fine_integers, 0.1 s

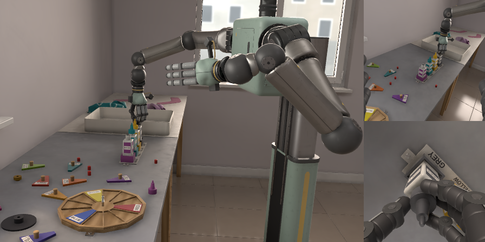R 480 -544 136, 0 -1 -100, -57 82 -1, 27, tips 0 -25 147, 23 5 144, 0 20 151, -23 5 145. L 378 225 463, 33 -93 -16, -94 -34 4, 126, tips 0 76 145, 23 -74 147, 0 -74 147, -23 -74 147. Base. Camera 630 1355 585, -19 -95 -23, -98 19 4
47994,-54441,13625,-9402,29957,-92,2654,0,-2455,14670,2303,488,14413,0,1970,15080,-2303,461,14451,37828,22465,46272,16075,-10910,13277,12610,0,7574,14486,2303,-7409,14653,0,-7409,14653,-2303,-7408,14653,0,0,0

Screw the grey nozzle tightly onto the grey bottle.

47999,-54477,13452,-9393,29961,-109,1172,0,-971,14164,2303,443,14393,0,395,14629,-2303,417,14410,37839,22441,46282,16065,-10913,13292,12610,0,7576,14485,2303,-7410,14652,0,-7410,14652,-2303,-7410,14652,6,4,-2
